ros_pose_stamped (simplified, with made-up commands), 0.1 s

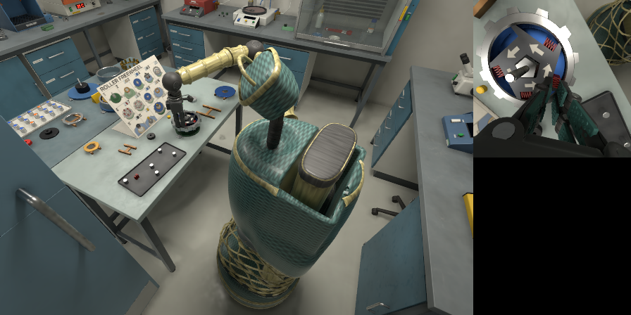R 604 -64 87, 1 0 -100, -72 70 0, 11. Base. Camera -163 536 837, 38 -56 -74, -82 -57 2
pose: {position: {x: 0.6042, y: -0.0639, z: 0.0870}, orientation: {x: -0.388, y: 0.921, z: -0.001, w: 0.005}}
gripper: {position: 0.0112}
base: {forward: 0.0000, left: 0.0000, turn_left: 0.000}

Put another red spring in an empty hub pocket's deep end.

pose: {position: {x: 0.6041, y: -0.0633, z: 0.0867}, orientation: {x: -0.388, y: 0.921, z: 0.000, w: 0.005}}
gripper: {position: 0.0213}
